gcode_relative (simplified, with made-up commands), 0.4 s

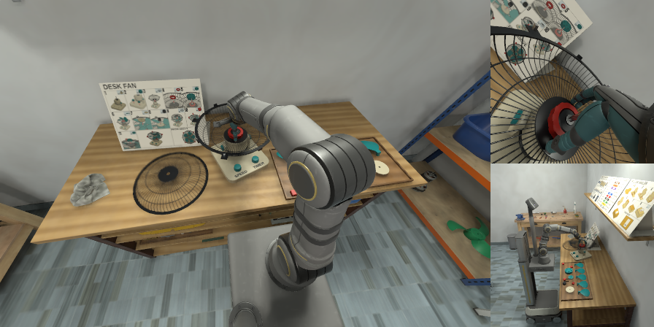R 528 113 154, 2 0 -100, 100 1 2, 76, tips 16 -7 104, 18 82 105, 4 81 105. Base. Head -9 53. Camera 13 148 607, 60 -9 -79, -15 -99 0

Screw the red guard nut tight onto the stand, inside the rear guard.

G91 G1 X-1.1 Y-0.6 Z0.0 A0.0 B0.0 C0.0 S72.3
M100 (thumb) -1.2 1.4 0.2
